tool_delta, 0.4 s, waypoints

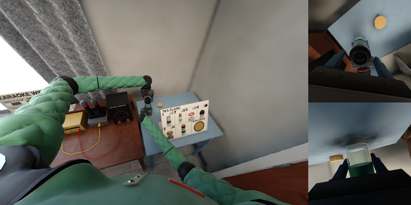R -60 857 664, 15 47 87, -99 0 17, 64. L -61 711 664, 0 100 0, 85 1 -53, 87. Base. Camera 1657, 0 76 66, 100 0 0

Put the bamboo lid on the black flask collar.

R500500500500500500488 L549520463485495459504 B500500500
